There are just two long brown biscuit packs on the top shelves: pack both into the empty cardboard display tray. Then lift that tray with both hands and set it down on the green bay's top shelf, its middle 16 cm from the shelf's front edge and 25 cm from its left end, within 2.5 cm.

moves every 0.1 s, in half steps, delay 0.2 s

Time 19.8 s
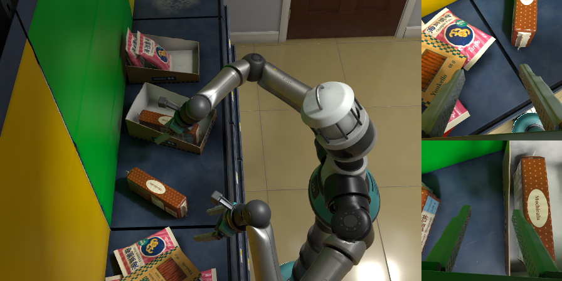C554 R450830491448582524542500591056e519793527 L484822412441576526540500592075e537813342

R497508398500510500500
R497508400500510500500
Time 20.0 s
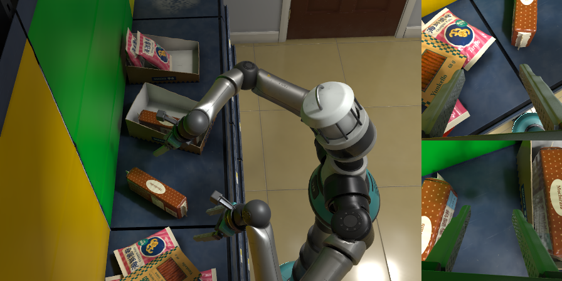C554 R450830482449582526545500589056e516793522 L484822412441576526540500592075e537813342

R497506410500510500500
R496504426500508502500
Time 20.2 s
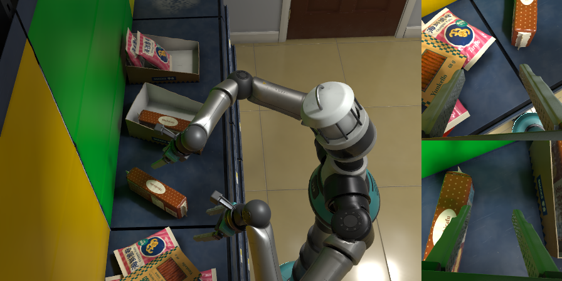C554 R449831471450582528549500587056e512793512 L484822412441576526540500592075e536813342

R498502450 L500500500
R500502472500502500500
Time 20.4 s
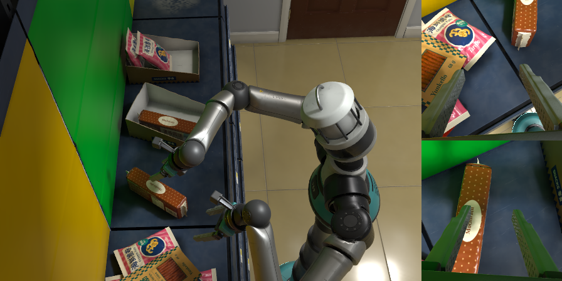C554 R449832459452582531553500585056e508792497 L484822412441576526540500592075e536812342

R500502488
R500500496
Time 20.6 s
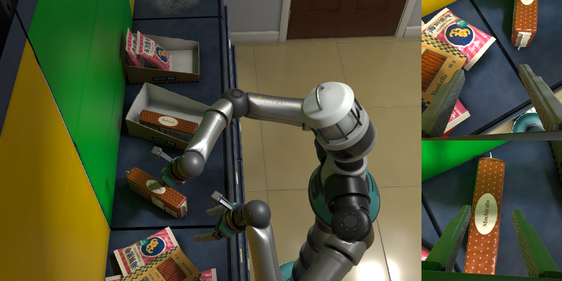C554 R449832454452582532554500584056e508792494 L484822412441576526540500592075e537813342

R500500498498500500500
hold
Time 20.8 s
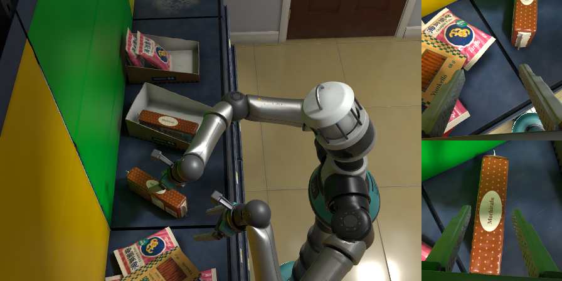C554 R449832453452582532555499584056e508792493 L484822412441576526540500592075e537813342

R500500502500500500511
hold
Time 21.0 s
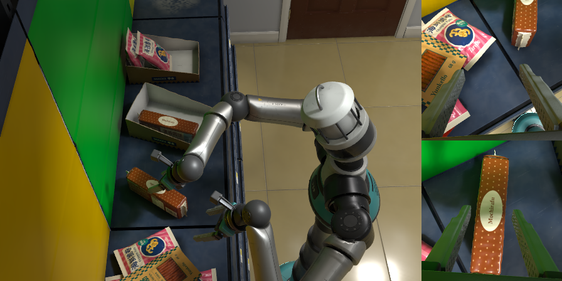C554 R449832453452582531555500584056e508792493 L484822412441576526540500592075e537813342

R500500500
hold
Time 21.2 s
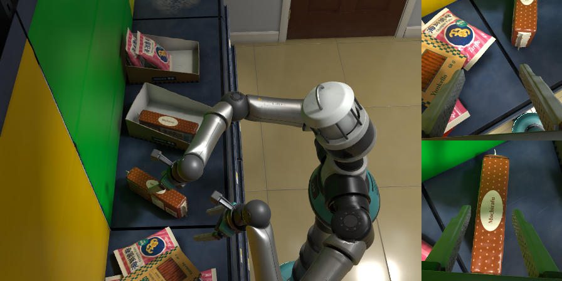C554 R449832453452582531555500584063e508792493 L484822412441576526540500592075e537813342

hold
R496508502
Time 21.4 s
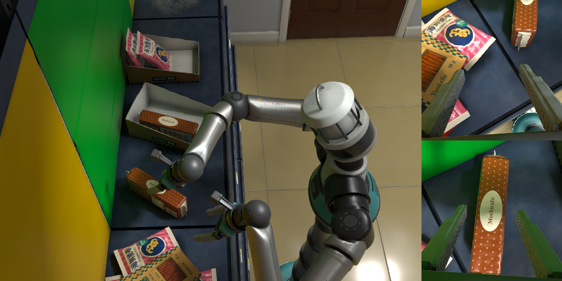C554 R449832453452582532555500584067e508792493 L484822412441576526540500592075e537813342

R492518504
R488530506500502500500
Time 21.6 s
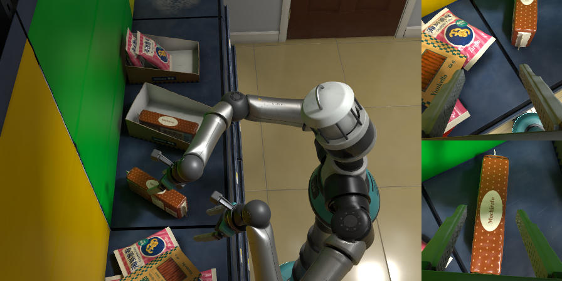C554 R448833453452582531555500584067e508793493 L484822412441576526540500592075e537813342

R486542508
R484552508500502500500
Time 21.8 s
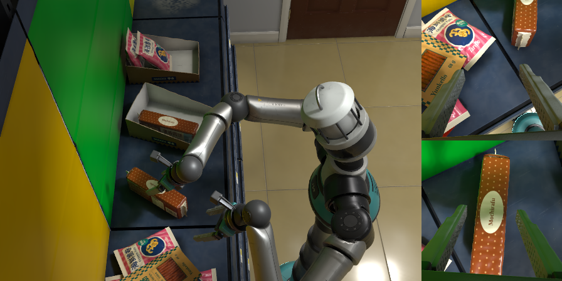C554 R447836454452582532555500583067e508794493 L484822412441576526540500592075e537813342

R484556510
R486550508
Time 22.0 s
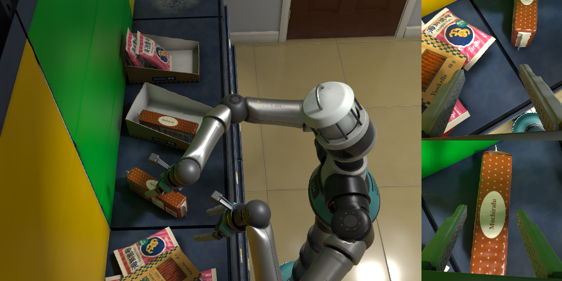C554 R446841455453582532556500583067e507797493 L484822412441576526540500592075e537813342

R488542508
R492528506
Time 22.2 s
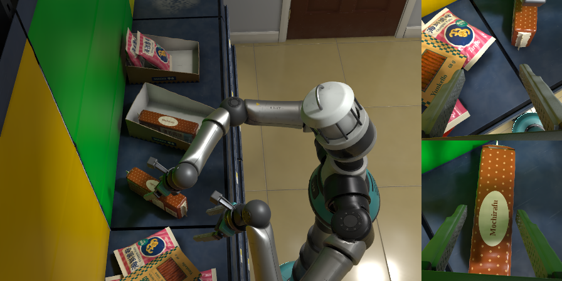C554 R444847456453582532556500583067e507800494 L483822412441576526540500592075e537813342

R496516504
R498506502
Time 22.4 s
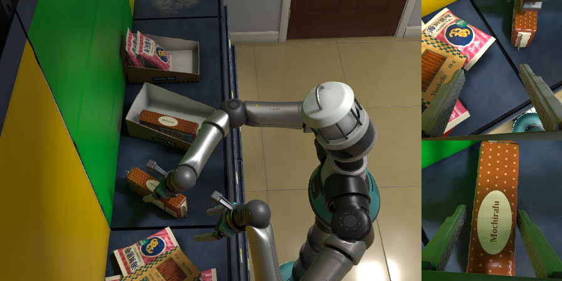C554 R443850456453582532556500583067e507802494 L484822412441576526540500592075e537813342

hold
hold
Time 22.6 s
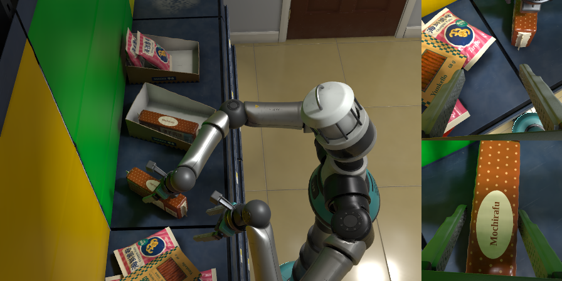C554 R443851457453582532556500583067e507802494 L484822412441576526540500592075e537813342

R500500500500500500496
hold
R500500500500500500496
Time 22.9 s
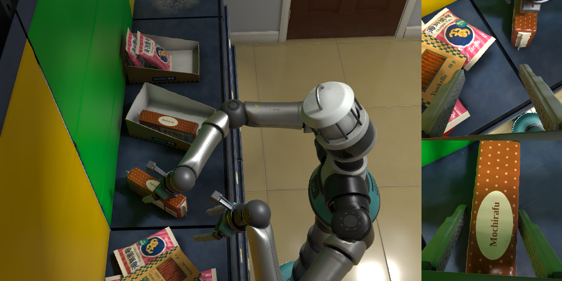C554 R443851457453582532556500583066e507802494 L484822412441576526540500592075e537813342

hold
R500500500500500500496
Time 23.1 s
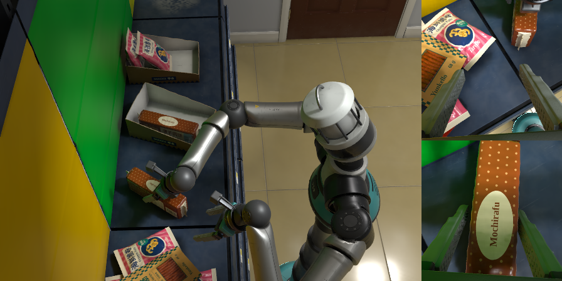C554 R443851457453582532556500583060e507802494 L484822412441576526540500592075e537813342

hold
R500500500500500500496
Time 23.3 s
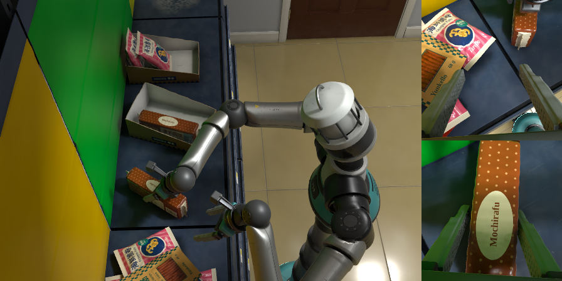C554 R443851457453582532556500583056e507802494 L484822412441576526540500592075e537813342

hold
R500500498500500500496
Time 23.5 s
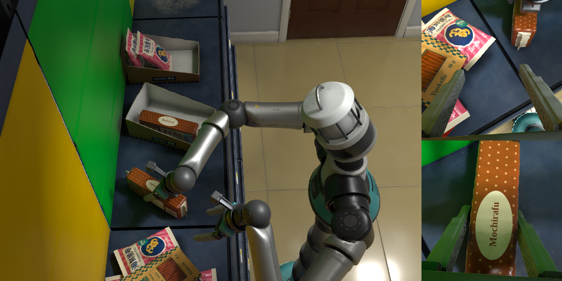C554 R443851457453582532556500583052e507802494 L484822412441576526540500592075e537813342

hold
R500500500500500500496
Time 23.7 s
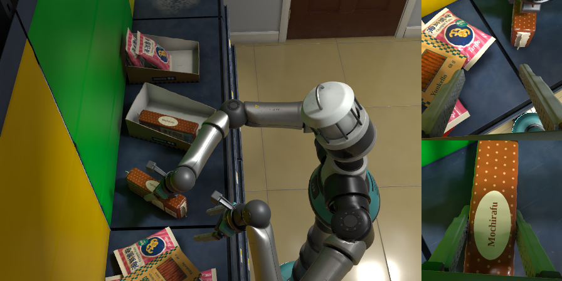C554 R443851457453582532556500583051e507802494 L484822412441576526540500592075e537813342

R500500500500500500505
hold
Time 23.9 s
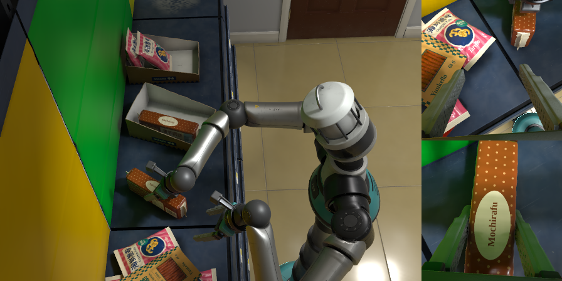C554 R443851457453582532556500583050e507802494 L484822412441576526540500592075e537813342

hold
R502492504
R502480512
R502456522500498500500
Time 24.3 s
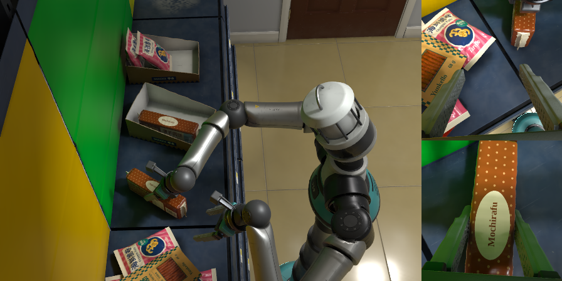C554 R443851457453582532556500583050e507802494 L484822412441576526540500592075e537813342

R504438532500496500500
R506422540
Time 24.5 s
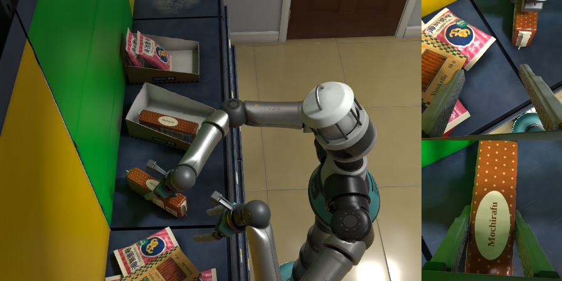C554 R443849458453582532556499583049e507800497 L483822412441576526540500592075e537813342

R506414546500496500500
R506412550500494500500
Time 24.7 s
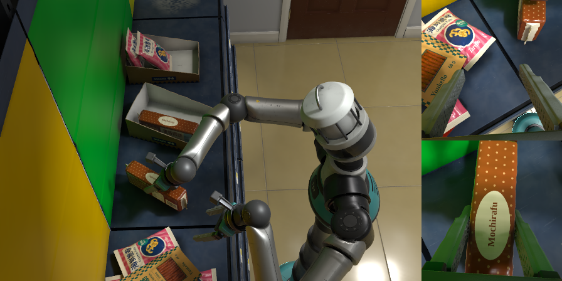C554 R443841462452582531554500584049e508796501 L483822412441576526540500592075e537813342

R508420556500494500500
R510438566500494500500
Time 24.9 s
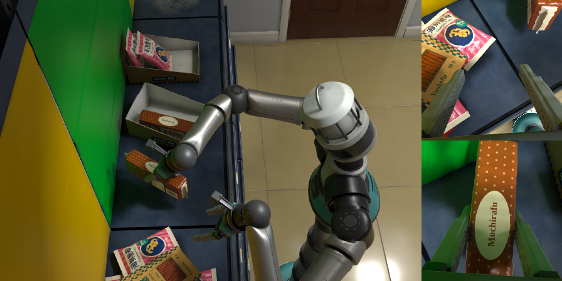C554 R444832467452582530553500585049e510792506 L483822412441576526540500592075e537813342

R510456578500494500500
R511476590500492500500
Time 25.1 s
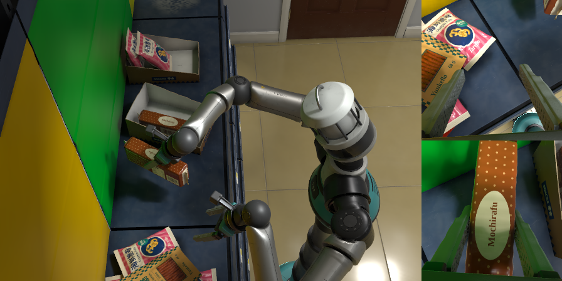C554 R445824474451582529551500586049e512789512 L483822412441576526540500592075e537813342

R511490596500490500500e544502584
R513498600500490500500e550504582
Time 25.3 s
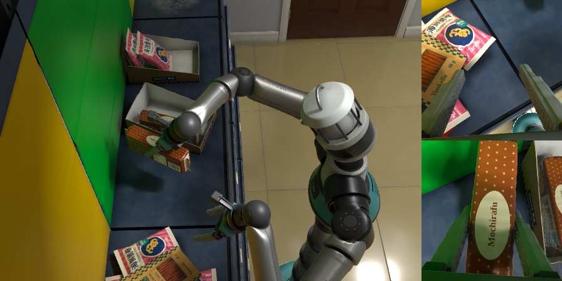C554 R446820483450582528549500587049e516788520 L483822412441576526540500592075e537813342

R513498600500492500500
R513498600500492500500
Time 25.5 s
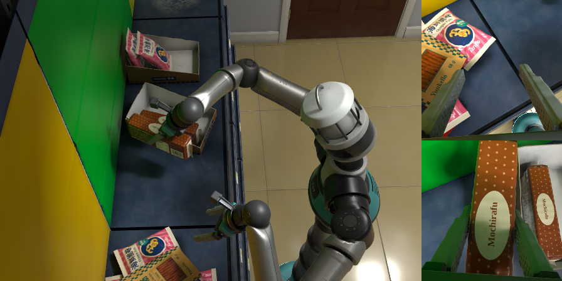C554 R447819494449582525545500589049e521789530 L483822412441576526540500592075e537812342

R513498600500490500500
R513500602502490500500
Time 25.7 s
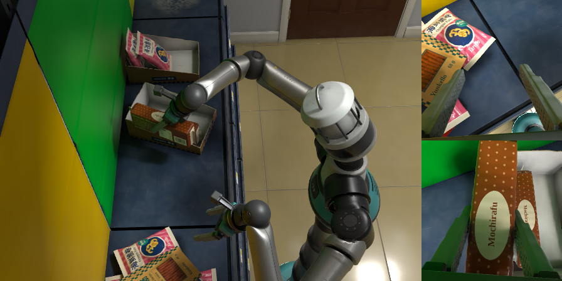C554 R449819505448582524542500591049e527790537 L484822412441576526540500592075e537812342

R513498598502490500500
R512498586500492500500
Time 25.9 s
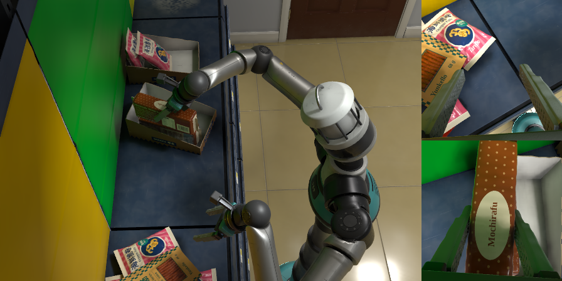C554 R450819516447582522538500592049e534792543 L483822412441576526540500592075e537812342

R510498570500494500500
R506498548
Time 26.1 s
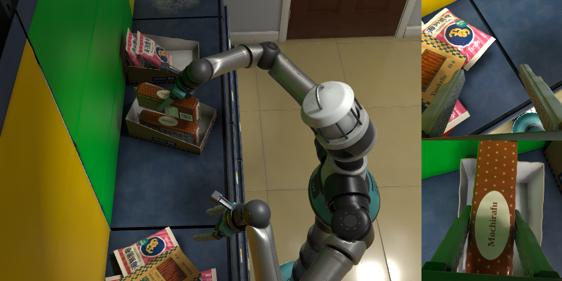C554 R451819524446582521535500593049e536793546 L483822412441576526540500592075e537812342

R504498528500498500500
hold
